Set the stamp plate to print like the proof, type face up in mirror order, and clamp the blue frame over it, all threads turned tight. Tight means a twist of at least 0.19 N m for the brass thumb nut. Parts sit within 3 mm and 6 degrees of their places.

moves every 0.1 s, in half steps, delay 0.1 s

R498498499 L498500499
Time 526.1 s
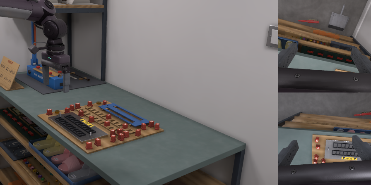C517 R428597560500600500424500566110e375517506 L290617696500600500425500566110e223529667

R498494499 L498496499
R498486499e503486503 L498486499e504486502
R496474498e503474503 L498472499e504472502
R497462497e503464503 L497462497e504462502
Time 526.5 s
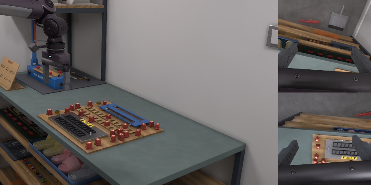C517 R428594561500600500424500566110e375516506 L290615696500600500425500566110e223528667

R497452497e499458506 L497452497e504458500
R498448499e499456508 L498450499e504456500
R498456499e501458507 L498456499e504458500
R498460499e504460506 L498460499e504460502
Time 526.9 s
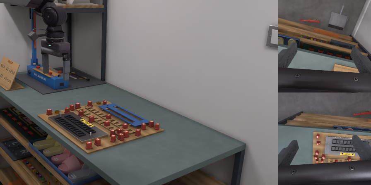C517 R428584561500600500424500566110e374507506 L290605696500600500425500566110e223519667

R498460499e503460503 L498460499e504460502
R498460499e503460503 L498458499e504460502
R497460497e503460503 L496458498e504458502
R497458497e503460503 L496460498e504458502
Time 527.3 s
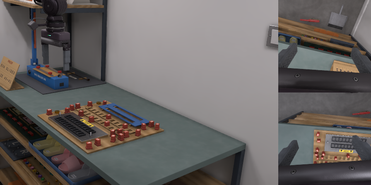C517 R428575561500600500424500566110e374498507 L290596696500600500425500566110e223510667

R496458498e503460503 L498460499e505460502
R498460499e502460505 L498460499e505460502
R498460499e502460505 L498460499e504460502
R498462499e505460504 L498462499e504460502
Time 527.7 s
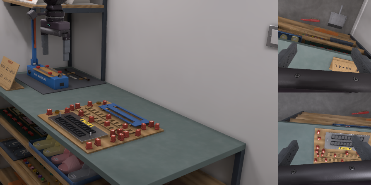C517 R428566561500600500424500566110e374489506 L290587696500600500425500566110e223501667

R496460498e505460504 L497462497e505458502
R497464497e505460502 L497464497e505460502
R497474497e505468502 L496474498e505466504
R496488498e505484504 L498488499e505482504
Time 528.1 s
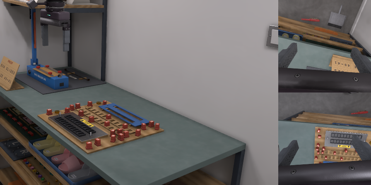C517 R428558560500600500425500566110e374480506 L290579696500600500425500566110e223492667

hold
L498498499
hold
hold
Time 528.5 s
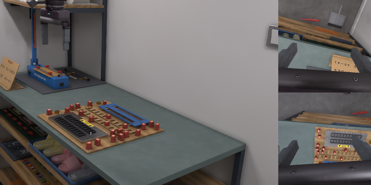C517 R428558561500600500424500566110e375478506 L290578696500600500425500566110e223490667

hold
B503497505
B509491515
B517484529
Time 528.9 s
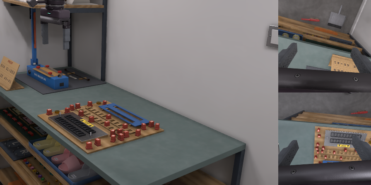C517 R428557562500600500424500565110e375478506 L289578696500600500424500565110e223490667

R508502502 B525477542
B532471553
B538466561
B542463568
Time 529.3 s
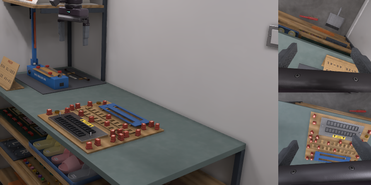C517 R440557581500600500417500555110e395478521 L287578698500600500417500556110e225490662

B543462571
B544462572
B543463571
B541465567
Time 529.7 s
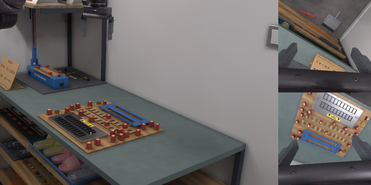C517 R459558626500600500406500534110e426478552 L282578702500600500406500534110e229490652

B536468560
B530473551
B523478540
B516485527
